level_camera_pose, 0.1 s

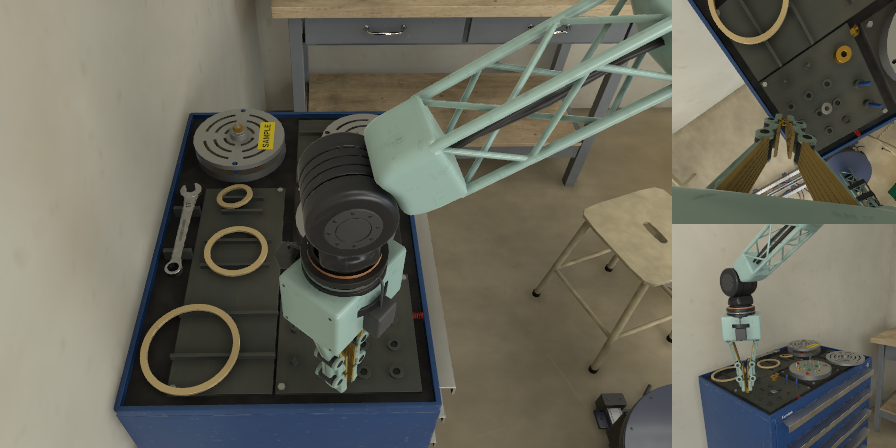R 8 702 364, -1 100 0, 64 0 77, 8. Camera 763, 0 74 67, 100 0 0
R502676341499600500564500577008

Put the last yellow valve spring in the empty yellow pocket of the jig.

R504670351500600500564500577000
